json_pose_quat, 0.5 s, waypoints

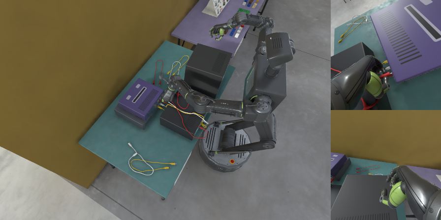R 379 -338 414, 21 37 -91, 87 -50 -1, 11, tips 17 29 106, 17 66 108, 6 44 74, -10 40 66, -21 39 59. L 629 53 112, 18 -38 -91, -17 -92 35, 0, tips 16 -35 105, 19 -56 107, 7 -45 63, -11 -42 56, -22 -41 51. Base. Camera 380 890 1391, 15 -49 -86, -96 -28 0
{"right": {"position": [0.379, -0.338, 0.414], "rotation": [0.111, -0.846, -0.487, -0.187], "gripper": 0.011, "thumb": [0.017, 0.029, 0.106], "index": [0.017, 0.066, 0.108], "middle": [0.006, 0.044, 0.074], "ring": [-0.010, 0.040, 0.066], "little": [-0.021, 0.039, 0.059]}, "left": {"position": [0.629, 0.053, 0.112], "rotation": [0.186, 0.975, -0.069, 0.104], "gripper": 0.000, "thumb": [0.016, -0.035, 0.105], "index": [0.019, -0.056, 0.107], "middle": [0.007, -0.045, 0.063], "ring": [-0.011, -0.042, 0.056], "little": [-0.022, -0.041, 0.051]}, "base": [0.000, 0.000, 0.000]}

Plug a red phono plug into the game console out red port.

{"right": {"position": [0.380, -0.339, 0.414], "little": [-0.021, 0.040, 0.058]}, "left": {"position": [0.633, 0.052, 0.112], "rotation": [0.187, 0.974, -0.068, 0.105], "thumb": [0.020, -0.052, 0.096], "index": [0.022, -0.041, 0.098], "ring": [-0.010, -0.042, 0.056]}}
